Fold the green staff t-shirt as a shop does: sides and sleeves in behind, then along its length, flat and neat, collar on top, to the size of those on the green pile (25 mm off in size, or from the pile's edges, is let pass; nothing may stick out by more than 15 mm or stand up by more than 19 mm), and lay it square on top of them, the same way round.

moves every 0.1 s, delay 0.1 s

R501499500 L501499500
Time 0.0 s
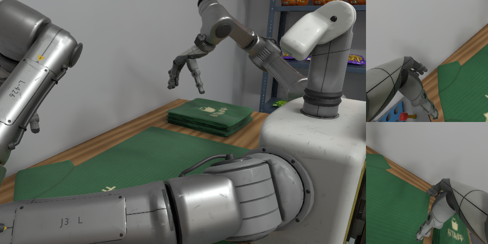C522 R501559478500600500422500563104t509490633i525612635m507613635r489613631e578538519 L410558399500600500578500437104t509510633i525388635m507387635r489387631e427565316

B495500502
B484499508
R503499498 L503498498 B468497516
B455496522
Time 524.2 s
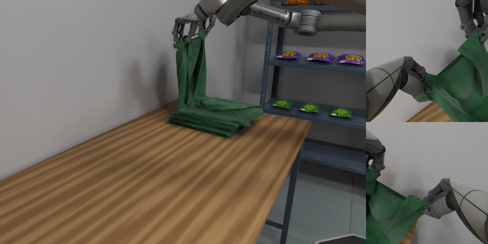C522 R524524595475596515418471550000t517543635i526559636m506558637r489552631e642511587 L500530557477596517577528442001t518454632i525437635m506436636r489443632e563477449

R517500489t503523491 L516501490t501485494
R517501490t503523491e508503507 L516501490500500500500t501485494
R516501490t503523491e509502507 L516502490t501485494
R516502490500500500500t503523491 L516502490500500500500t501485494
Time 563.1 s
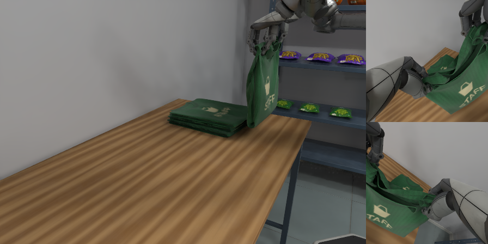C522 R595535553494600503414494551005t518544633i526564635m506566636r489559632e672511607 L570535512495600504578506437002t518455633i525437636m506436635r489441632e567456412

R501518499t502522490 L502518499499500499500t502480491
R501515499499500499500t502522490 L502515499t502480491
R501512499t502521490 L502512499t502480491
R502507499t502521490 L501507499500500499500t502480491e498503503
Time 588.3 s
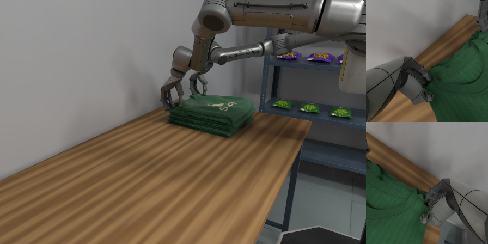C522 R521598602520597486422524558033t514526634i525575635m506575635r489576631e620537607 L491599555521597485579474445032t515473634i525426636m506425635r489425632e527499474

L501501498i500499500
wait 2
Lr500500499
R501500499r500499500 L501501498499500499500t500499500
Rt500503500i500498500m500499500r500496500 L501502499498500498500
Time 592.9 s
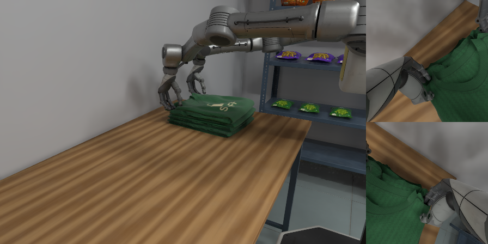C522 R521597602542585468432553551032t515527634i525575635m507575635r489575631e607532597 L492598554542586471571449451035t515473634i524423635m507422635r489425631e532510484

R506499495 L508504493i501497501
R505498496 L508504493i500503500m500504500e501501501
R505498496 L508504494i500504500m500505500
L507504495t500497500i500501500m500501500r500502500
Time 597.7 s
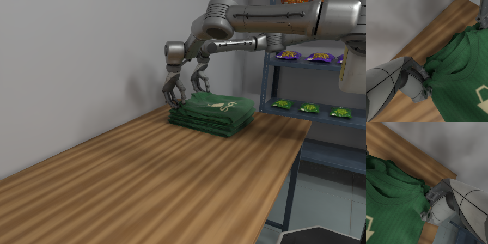C522 R527594598543584468433554551020t516534633i525570635m506571635r489569631e612532602 L497595550546582467568443453009t517458630i524436633m507430634r489431631e530505480

R499500500t500509497i499494498m500496499r500498500 L500500499t500493498i500506498m500504499r500503500
R499499500500500499500t499505499i500496499r500498500 L500499499t500492498r500503500
R500499500t499504500i500496500m500498500r500498500 L500499499t500492498i499507499
R500499500t499504499m500497500r500498500 L500499499t500492498m500503500r500502500
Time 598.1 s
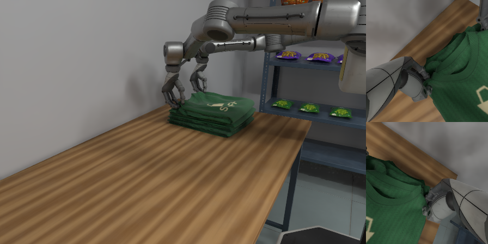C522 R526594598544583467433555550002t518547629i524564633m506566633r489566631e611532601 L497595551547582467567443453006t518457631i524437633m507432633r489435631e531506481

R500499500t499505499i499494499m500496500r500497500 L500500500t500491497i499508498m500504500r500502500
R500499500499500500500t499506498i499494498m500496499r500497500 L500500500t500490496i499508497m500505499r500503500
R499500500t500507498i499493498m500496499 L500499499t500489496i499509497
R499500500t500508497r500498500 L500499499t500489496
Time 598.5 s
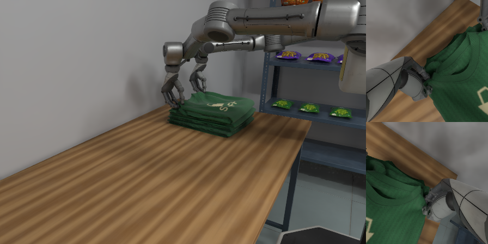C522 R525595599545583467434556550001t518547630i524563634m507564634r489563631e610532600 L496596551547582467567443453006t517458632i524438634m507434634r489437631e531507482

R500499500t500508497m500496499 L500499500500500501500t500489496
R500499500t500508497i500492497r500498500 Lt500488496m499504499r500501500
Rt500509497 L501499499501500501500t500488496
Rt500509497 Lt501488496i499509497m500504499
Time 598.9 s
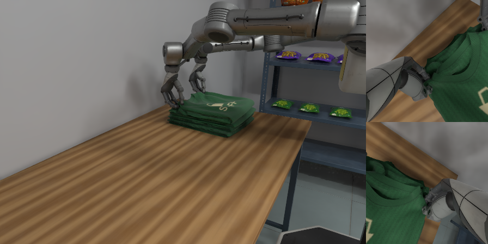C522 R525595599545583466434556550000t518547631i524563634m507563634r489561631e609532599 L496596552547582467567443453005t517458632i524438634m507434634r489439631e531508483

Rt500509497i499492498m499496499 L500499498t501487496m500505499r500501500
Rt500509497i498491498r500499500 Lt501487496
Rt500509496i498491497 Lt501487495i499510497m500505498r500501500
Rt500511496i499490497m500495498r500498500 Lt501486495m500506498r500501500
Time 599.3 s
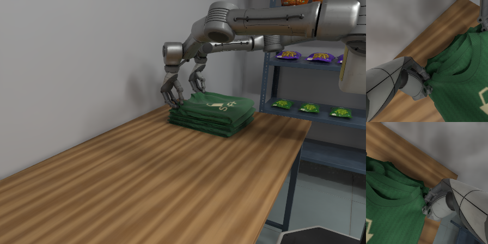C522 R525595599545583466434556550000t518547631i524562635m506562635r489559631e609532599 L495596552546583468568444453005t517457633i524438635m506435635r489440631e531508482

Rt500511496 Lt501486495r500501500
Rt500511496 Lt501486495i498511496r500501500
Rt500512495m500495498 Lt501485494m500506498r500501500
Rt500512495i498490496 Lt501485494r500501500
Rt501512495 Lt501485494
Rt501512495r500499500 Lt501485494
Rt501512495 L502498498t501485494
Rt501512495 Lt501485494
Rt501512495 Lt501485494
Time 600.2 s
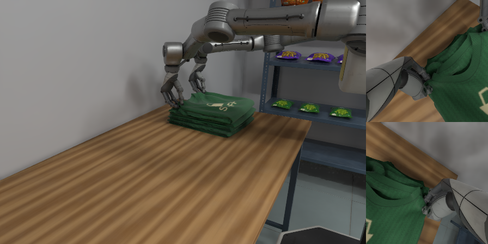C522 R525595600545583466434556550000t518546632i525562635m506561635r489557631e609532599 L496596552546583468568444453004t517458633i524439635m507436635r489442631e531507482

Rt501512495 Lt501485494
Rt501512495 Lt501485494
Rt501515494i498489496m500494498 Lt501482493i498512495m499507497
R501497499t501517493i497487495 L502497498t502480492i498514495
R501495499t501517492m500493497 L502495498500500501500t502479492r500501500
R501492499501500501500t501518492i498486495 L501492498t502479492m500507497
R502490498t501518492e497494500 L501491498501500501500t502479491i498514494m500508497
R502489498501500501500t501518492e499492501 L501489498502500502500t502479491i498515494r500501500
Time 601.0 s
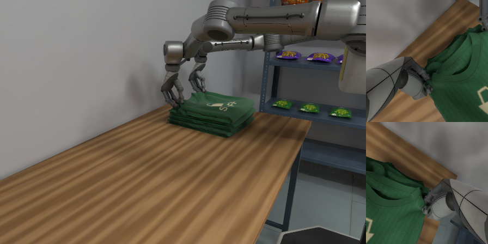C522 R524593600544583467433555550000t518547632i525562635m507560635r489557631e609531600 L496594551546583468568444453003t517457633i525439635m506436635r489443631e531506481

R502489499501500502500t501518492m499493497r500499500 L501488498502500502500t502479491
R501489499502500502500t501518492 L501487499502500502500t502478491
R500489500502500502500t501518492 L500488499501500502500t502478490e502493500
R499489500502500502500t501518492 L499488501502500502500t502478490m500509496e502493504
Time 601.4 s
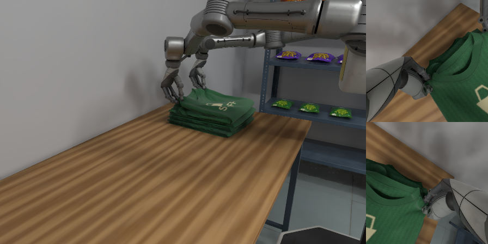C522 R525589600542585468432553551000t518547632i526561635m506560635r489556631e611528602 L495590551544585470569447451003t517457633i526440635m506436635r489444631e529501478

R498489502502500503500t501518492 L497488502502500503500t502478490e502495504
R496490502t501518492 L497490502502500503500t502478491e501500501
R496492502501500502500t501518492 L497492501502500502500t502478491e501502502
R497494501501500502500t501518492 L497493501501500502500t502478491i497515494r500501500e502503503
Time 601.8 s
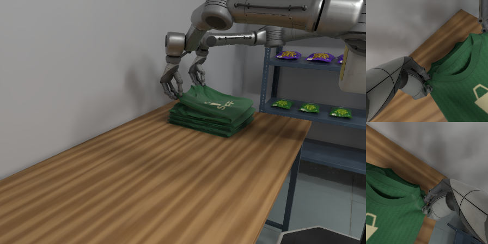C522 R523586601540587471430549552000t518547632i526561635m506560635r489556631e611527603 L494586553540587472571451450003t517457633i526439635m506436635r489444631e529497478

R499496501502500502500t501518492 L498495501501500502500t502478490e502503504
R500498500t501518492 L500497500t502478490
Rt501518492 Lt502478490
Rt501518492 Lt502478490
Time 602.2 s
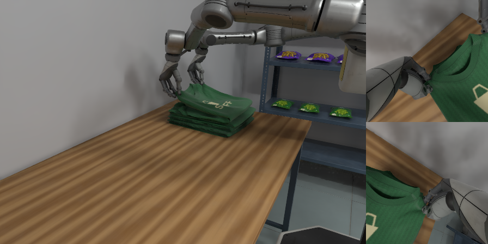C522 R522584602538588472429547553000t518547632i526561635m506560635r489556631e611526603 L493584553538588473572453449003t517457633i526440635m506436635r489445631e529496478

Rt501518492 Lt502478490
Rt501518492 Lt502478491
Rt501518492 Lt502478491
R500499500t501518492 L501499499t502478490
R499499501500500501500t501518492 L499499500501500501500t502478490
R497499501501500502500t501518492 L498500501t502478490
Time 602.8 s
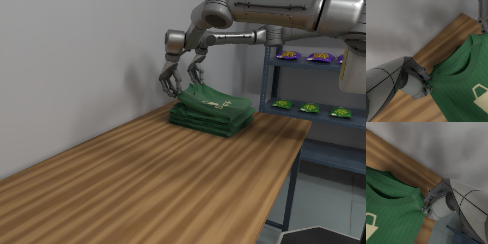C522 R522584602538588472429547553000t518547632i526561635m506560635r489556631e611526603 L493584553538588473572453449003t517457633i526440635m506437635r489445631e529496478

R496500502502500502500t501518492 L496500502501500502500t502478490
R494501503502500502500t501518492 L496500502501500502500t502478490
R494502503502500502500t501518492 L495501502502500503500t502478491
R495502503t501518492 L496502502t502478491
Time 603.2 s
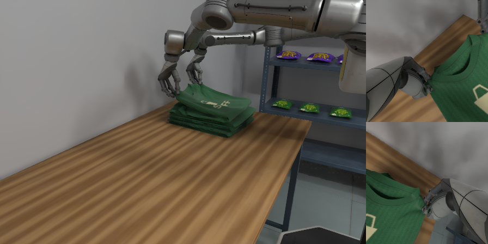C522 R519585603535590474428544554000t518547632i526561635m506560635r489556631e610526602 L491585555537589474573455449003t517457633i526440635m506437635r489445631e529497478

R496503502501500501500t501518492 L497503502501500502500t502478491
R496503502501500502500t501518492 L498503502501500501500t502478490
R497504501t501518492 L498505501501500501500t502478490
R498506502501500501500t501518492 L498506501501500501500t502478490
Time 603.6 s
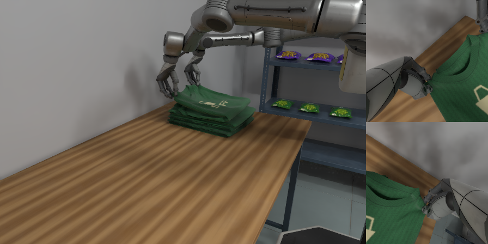C522 R517586604534591475427542554000t518547632i526561635m506560635r489556631e609527601 L489586556535591476574458448003t517457633i526440635m506437635r489445631e530499480

R498507501501500501500t501518492 L498507500t502478491
R499507501t501518492 L499507500t502478491
R499506500t501518492i497486494 L500507500501500501500t502478491
R500504499t501518492 L500505500t502478490
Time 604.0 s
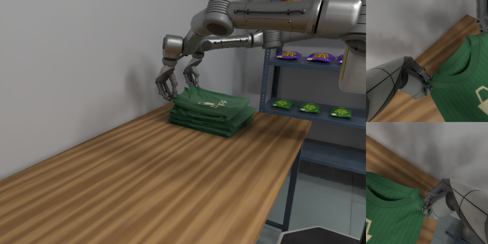C522 R515590606533591476427541555000t518547632i526561635m506560635r489556631e608528599 L487590557534591476575459448003t517457633i526440635m506437635r489445631e530502481

R501502499t501518492 L501504499t502478490
Rt501518492 Lt502478490
Rt501518492 Lt502478490
R501499499t501518492 Lt502478491
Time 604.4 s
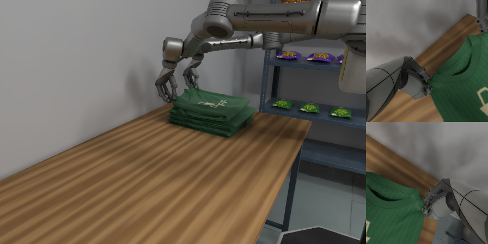C522 R515591606533591476427541555000t518547632i526561635m506560635r489556631e607529599 L487592557533591477575460448003t517457633i526440635m506437635r489445631e531504481

Rt501518492 Lt502478491
Rt501518492 Lt502478491
Rt501518492 Lt502478490
Rt501518492 Lt502478490
Rt501518492 Lt502478490
Rt501518492 Lt502478490
Rt501518492 Lt502478491
R501500499t501518492 L501500499t502478491
R501501499t501518492 L501502499t502478490
R501504499t501518492 L501504499t502478490
R501506500t501518492 L500505499t502478490
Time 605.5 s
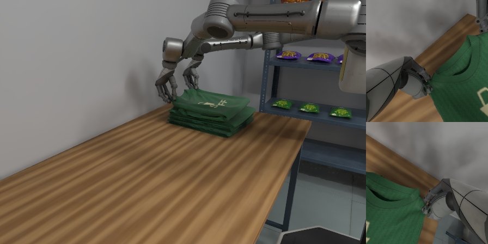C522 R515592606533591476427541555000t518547632i526561635m506560635r489556631e607529598 L487592557533591477575460448003t517457633i526440635m506437635r489445631e531505481

R500507500t501518492 L500507499500500501500t502478490
R500508500t501518492 L500509499t502478491
R500508499t501518492 L501509499501500501500t502478491
R500507499t501518492 L501508499t502478491
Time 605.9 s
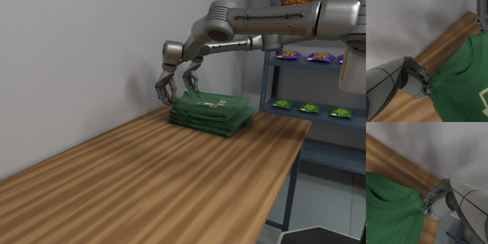C522 R514595606533591476427541555000t518547632i526561635m506560635r489556631e606531597 L486596558533592477575460448003t517457633i526440635m506437635r489445631e531507482

R500505499t501518492 L500505499t502478490
R501504500t501518492 L501504499t502478490
Rt501518492 L501502499501500501500t502478490
R501500499t501518492 Lt502478491
